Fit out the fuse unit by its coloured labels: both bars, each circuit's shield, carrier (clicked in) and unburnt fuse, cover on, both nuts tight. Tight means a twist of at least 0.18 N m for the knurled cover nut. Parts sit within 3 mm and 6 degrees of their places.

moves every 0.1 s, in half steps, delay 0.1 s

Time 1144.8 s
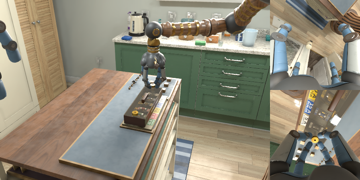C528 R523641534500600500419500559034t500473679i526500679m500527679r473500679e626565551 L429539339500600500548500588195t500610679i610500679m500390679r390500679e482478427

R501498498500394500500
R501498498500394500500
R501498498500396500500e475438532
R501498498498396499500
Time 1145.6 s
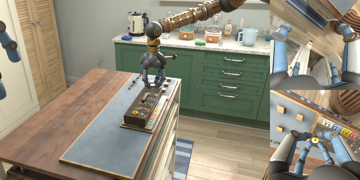C528 R523641534500600500441500419034t500473679i526500679m500527679r473500679e619541564 L429539339500600500548500588195t500610679i610500679m500390679r390500679e482477427

R501496498500396500500
R501498498500400500500
R501498498500402500500e469454510
R502498497500402500500
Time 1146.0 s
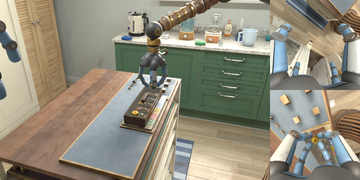C528 R523641534500600500515500401034t500473679i526500679m500527679r473500679e614530568 L429539339500600500548500588195t500610679i610500679m500390679r390500679e482478427

R499496497500400500500
R501496498498400499500
R501498498500406500500e473462503
R502498497500440500500
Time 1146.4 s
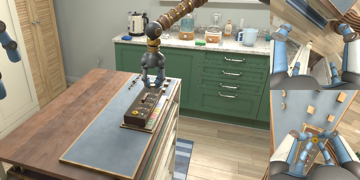C528 R523641534500600500579500438034t500473679i526500679m500527679r473500679e608520569 L429539339500600500548500588195t500610679i610500679m500390679r390500679e482478427

R502498497500478500500
hold
R501498498
hold
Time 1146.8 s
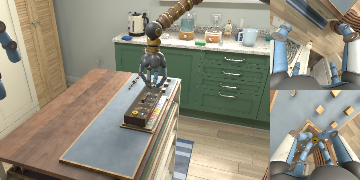C528 R523641534500600500592500462034t500473679i526500679m500527679r473500679e606517569 L429539339500600500548500588195t500610679i610500679m500390679r390500679e482478427

hold
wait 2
R502498497500502500500t500505500i496500500m500495500r504500500
R502498497500506500500
R502498497500518500500t500505500i496500500m500495500r504500500
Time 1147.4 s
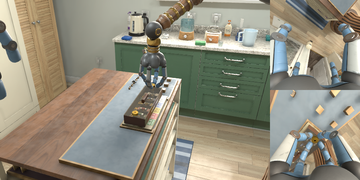C528 R523641534500600500592500460030t500476679i525500679m500525679r474500679e606517570 L429539339500600500548500588195t500610679i610500679m500390679r390500679e482478427

R500498496500534500500t500505500i495500500m500494500r505500500
R502498497500558500500t500505500i495500500m500494500r505500500
R503498499500580500500t500500499i500501500m500499499r505500500e514530496
R502500497500594500500t500502499i498500499m499497498r501500499
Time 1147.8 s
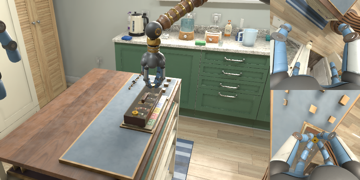C528 R523641534500600500573500432022t500480680i521500680m501521680r479500679e608520569 L429539339500600500548500588195t500610679i610500679m500390679r390500679e482477427

R502500497503598499500t500505497i494500497m499492496r505500497
R501500498503598499500t500509496i489500495m499488495r509499495
R501500498500600500500t500511495i487500494m499486494r512499494
R501498498500600500500e519548488
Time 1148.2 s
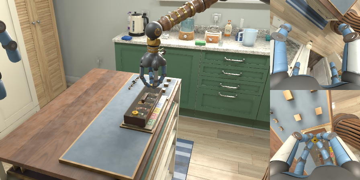C528 R523641534500600500509500400020t500480679i520500679m501520679r480501678e613529568 L429539339500600500548500588195t500610679i610500679m500390679r390500679e482477427

R501498498500602500500
R502500497502604501500m500487493r511498494
R502498497502604501500e514552480
R501498498500604500500
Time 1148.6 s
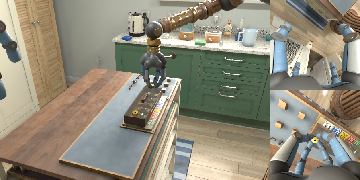C528 R523641534500600500436500423020t500480679i520500679m500520679r480501678e619541564 L429539339500600500548500588195t500610679i610500679m500390679r390500679e482478427

R501500498500604500500
R502498497500604500500
R502498497501604498500e508558470
R502500497501604498500
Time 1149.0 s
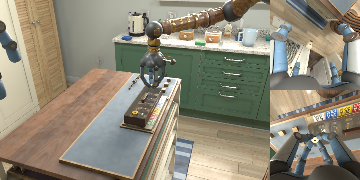C528 R523641534500600499400500491020t500480679i520500679m500520679r480500678e624553559 L429539339500600500548500588195t500610679i610500679m500390679r390500679e482477427

R499500497502606501500
R501498498502608501500e506562457
R502498497500608500500
R502500497500608500500
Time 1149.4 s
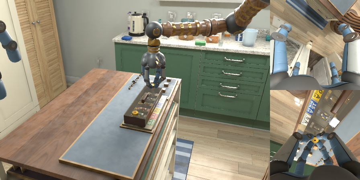C528 R523641534500600500425500566020t500480679i520500679m501520679r480500678e627567550 L429539339500600500548500588195t500610679i610500679m500390679r390500679e482478427

R500500496503608499500e496562447
R500498496503608499500
R499498497500608500500e489560439
R501500498500610500500
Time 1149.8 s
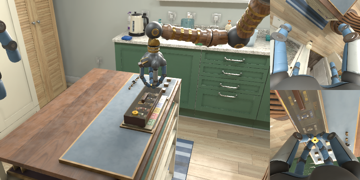C528 R523641534500600499507501600020t500480679i520500679m500520679r480500678e627584534 L429539339500600500548500588195t500610679i610500679m500390679r390500679e482478427

R502500497503610499500e480556434
R500498496503594499500
R500500496503554499500
hold
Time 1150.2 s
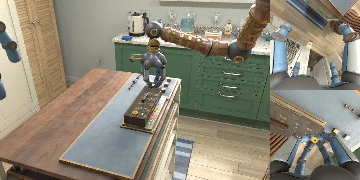C528 R523641534500600499565500576020t500480679i520500679m500520679r480500678e625593523 L429539339500600500548500588195t500610679i610500679m500390679r390500679e482478427

hold
R501498498500496500500t500509495i489499494m500488494r510498495e498486520
R501498498500492500500t500504498i495499498m500495498r504499498e501478531
R501498498500480500500t500499500i501500500m501500500r499500500e504470541
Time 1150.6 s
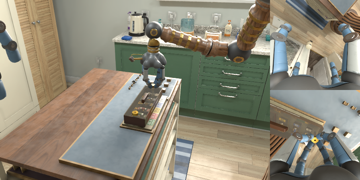C528 R523641534500600500565500576020t500480679i520500679m500520679r480500678e625592524 L429539339500600500548500588195t500610679i610500679m500390679r390500679e482478427

R502498497500464500500t500499500m500501500e503466543
R502500497500440500500t500498500i502500500m500502500r499500500
R501500498499418502500t500498500i502499500m500502500r498500500e502452557
R501498498497402501500t500496500i504499500m501503500r496500500
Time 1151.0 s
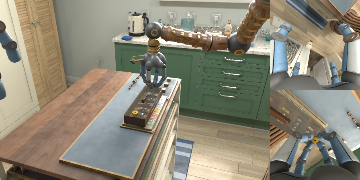C528 R523641534500600501536499593025t500478679i522501679m500522680r478500679e626587531 L429539339500600500548500588195t500610679i610500679m500390679r390500679e482477427

R501496498498394499500t500495500i505499500m501505499r493500500e495434566
R501496498500392500500i504500500
R501498498500392500500t500498499m500503499r498500500e491434557
R501498498498400499500
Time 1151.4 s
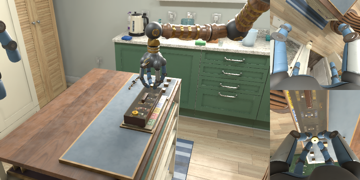C528 R523641534500600501458499591034t500473679i527500679m500527679r472500679e627573545 L429539339500600500548500588195t500610679i610500679m500390679r390500679e482477427

R503496499497412501500e490460529
R501496498497412501500
R502498497500404500500i500500499
R501498498500398500500
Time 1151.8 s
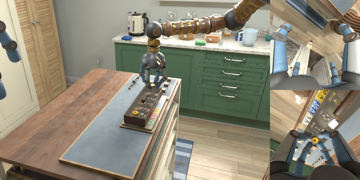C528 R523641534500600500409500542035t500473679i527500679m500527679r473500679e626563553 L429539339500600500548500588195t500610679i610500679m500390679r390500679e482478427

R501498498500396500500m500499500
R501498498500396500500e474438534
R501496498498396499500
R501496498498396499500
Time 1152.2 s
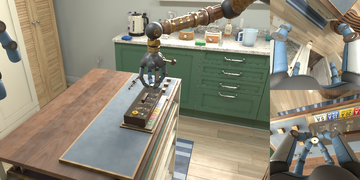C528 R523641534500600501406500465034t500473678i527500678m500527679r473500678e622550560 L429539339500600500548500588195t500610679i610500679m500390679r390500679e482478427

R502496497500396500500e472444521
R502498497500396500500
R501498498500398500500
R501498498500400500500
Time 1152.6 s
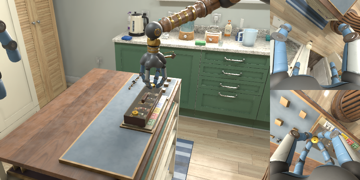C528 R523641534500600500459500409034t500473678i527500678m500526679r473500678e617537566 L429539339500600500548500588195t500610679i610500679m500390679r390500679e482477427

R502496497500400500500e468450512
R501496498500400500500
R501498498498402499500
R502498497498402499500
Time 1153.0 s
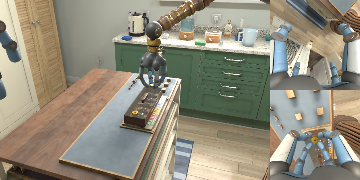C528 R523641534500600500533500405034t500473678i527500678m500526679r473500678e612527568 L429539339500600500548500588195t500610679i610500679m500390679r390500679e482477427

R501496498500400500500e472460505
R502496497499400502500
R502498497500414500500e474468501
R501498498500452500500
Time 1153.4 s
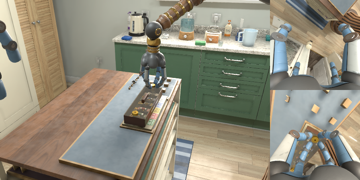C528 R524641534500600500591500458034t500473678i527500678m500526679r473500678e605516570 L429539339500600500548500588195t500610679i610500679m500390679r390500679e482477427

R499498497500484500500
hold
hold
hold
hold
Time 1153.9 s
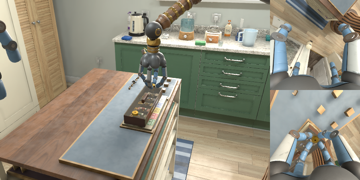C528 R523641534500600500594500465034t500473678i527500678m500526679r473500678e605515569 L429539339500600500548500588195t500610679i610500679m500390679r390500679e482477427

hold
R503498499500502500500t500504500i496500500m500495500r504500500
R503498499500506500500
R503498499500520500500t500504500r504500500
R502498497500534500500t500504500i496500500m500495500r505500500
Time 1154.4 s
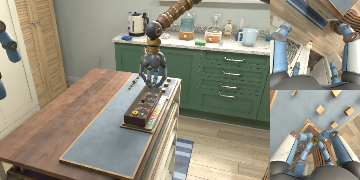C528 R523641534500600500592500461027t500476679i524500679m500523679r476500679e605516570 L429539339500600500548500588195t500610679i610500679m500390679r390500679e482477427

R502498497502558501500t500504500i496500500m500495500e508524498
R500498496502582501500t500504500i496500500m500495500r505500500
R501498498500594500500t500499500i495500500m499500500r500500499e516538495
R501498498500598500500t500502499i498500499m499496498r503500499
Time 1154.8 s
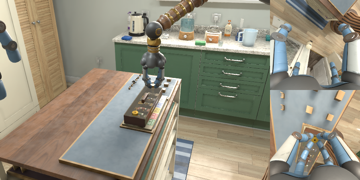C528 R523641534500600500562500422022t500479680i521500679m501520680r479500680e609520569 L429539339500600500548500588195t500610679i610500679m500390679r390500679e482478427

R501500498500600500500t500506497i494500496m499491495r508500496
R501500498500600500500t500509496i491501494m499486493r513499494
R501500498500600500500i489501494r513499493e514548487
R501498498503600499500t500508496i490501495m499486493
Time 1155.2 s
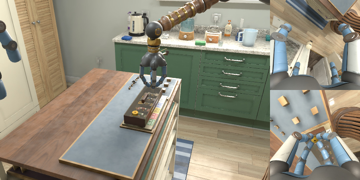C528 R524641534500600499492499400020t500480679i520500678m501520679r480501679e614530568 L429539339500600500548500588195t500610679i610500679m500390679r390500679e482478427

R501498498503600499500
R501498498500602500500r512498494e514550483
R501498498500604500500
R501498498500604500500
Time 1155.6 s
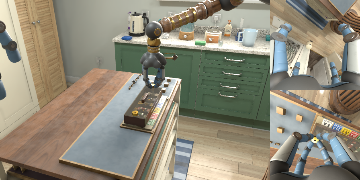C528 R523641534500600500419500441020t500480679i520500678m501520679r480501679e620543563 L429539339500600500548500588195t500610679i610500679m500390679r390500679e482478427

R501498498500604500500
R501498498502604501500e511558472
R501498498503604499500
R502498497501604498500
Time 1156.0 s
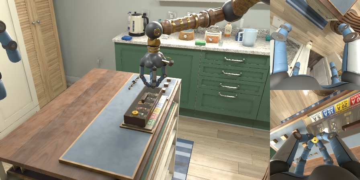C528 R523641534500600500400500506020t500480679i520500678m501520679r480501679e624553559 L429539339500600500548500588195t500610679i610500679m500390679r390500679e482478427

R502498497500606500500e508560461
R503498499502606501500
R502498497502608501500
R502498497500610500500e499564449
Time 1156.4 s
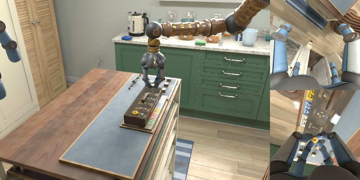C528 R523641534500600500435500576020t500480679i520500678m501519679r480500679e627567550 L429539339500600500548500588195t500610679i610500679m500390679r390500679e482477427

R502498497500610500500m497487493
R502500497501608498500
R502498497503608499500e488560440
R502498497503610499500
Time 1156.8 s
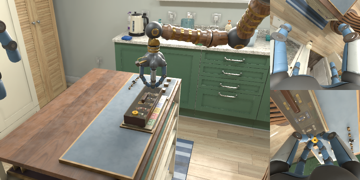C528 R523641534500600500523500597020t500480679i520500678m501519679r480500679e627585534 L429539339500600500548500588195t500610679i610500679m500390679r390500679e482478427

R502498497500602500500e483552437
R502498497500564500500
R502500497503522499500
hold
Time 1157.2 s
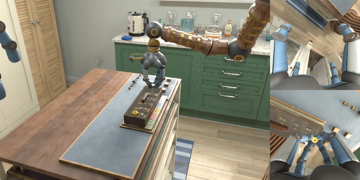C528 R523641534500600499567501574020t500480679i520500678m501519679r480500679e626592525 L429539339500600500548500588195t500610679i610500679m500390679r390500679e482478427

R502498497
Rt500506497i492501496m499490495r508499496
R502498497500496500500t500502499i497500499m499497499r503500499e496488516
R502498497500492500500t500499500i501500500m500501500r499500500e500478528
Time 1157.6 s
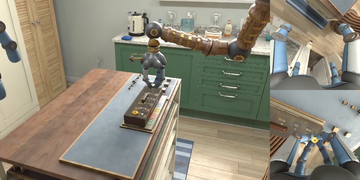C528 R523641534500600500567500574020t500480679i520500678m501519679r480500679e625592524 L429539339500600500548500588195t500610679i610500679m500390679r390500679e482478427

R502498497500480500500t500499500i501500500m500501500r499500500e501466542
R502500497500464500500t500498500i502500500m500502500r498500500
R501500498500438500500t500498500i502500500m500502500r497500500e500458548
R499498497500416500500t500495500i505500500m500507500r495500500
